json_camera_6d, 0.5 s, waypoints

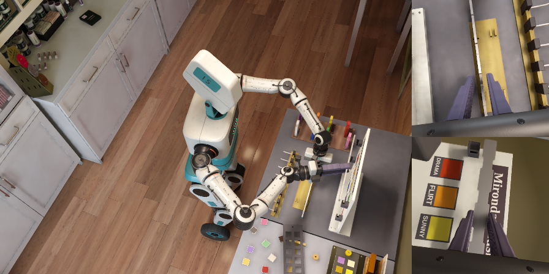R 619 137 1680, 99 -13 -8, -14 -54 -83, 27. L 554 208 1963, -1 78 62, -92 -25 31, 26. Base. Camera 1897, -13 -54 -83
{"right": {"position": [0.619, 0.137, 1.680], "rotation": [-0.062, -0.835, 0.546, -0.137, -0.535, -0.834], "gripper": 0.027}, "left": {"position": [0.554, 0.208, 1.963], "rotation": [-0.394, 0.568, -0.723, -0.919, -0.248, 0.306], "gripper": 0.026}, "base": [0.000, 0.000, 0.000]}

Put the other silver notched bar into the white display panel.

{"right": {"position": [0.639, 0.141, 1.673], "rotation": [-0.052, -0.837, 0.544, -0.128, -0.535, -0.835], "gripper": 0.018}, "left": {"position": [0.554, 0.212, 1.968], "rotation": [-0.400, 0.572, -0.716, -0.917, -0.251, 0.311], "gripper": 0.026}, "base": [0.000, 0.000, 0.000]}
